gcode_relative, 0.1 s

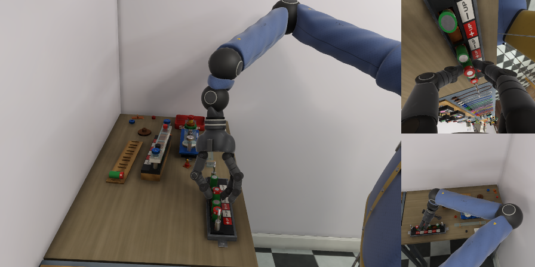R 544 41 64, -26 31 -91, -96 -16 22, 31, tips 0 -20 175, 15 17 178, -15 50 178. Base. Camera 265 726 611, 40 -80 -45, -87 -48 8

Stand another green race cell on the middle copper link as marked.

G91 G1 X-0.1 Y-0.3 Z-2.3 A0.0 B0.0 C0.0 S16.0
